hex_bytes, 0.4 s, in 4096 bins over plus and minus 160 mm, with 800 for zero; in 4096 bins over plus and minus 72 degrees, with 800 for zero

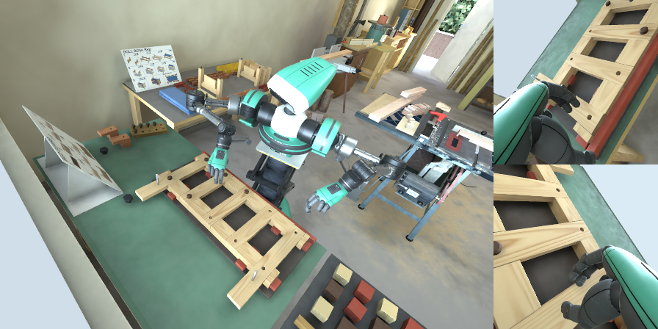R 1 756 765, -1 100 0, -16 -1 -99, 30, tips 15 25 124, 24 69 125, 7 70 126, -10 40 66, -22 39 59. L 388 680 586, -1 100 -1, 94 1 34, 67, tips 15 -6 124, 24 -88 125, 6 -88 125, -10 -40 66, -22 -39 60. Base. Camera 849, 11 65 75, 99 -16 0

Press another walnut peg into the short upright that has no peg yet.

3B26608097FA8047C9B018008008008008008008008008008008008008008008008008008008008008004CF800800800800800800800800800800800800800800800800800800
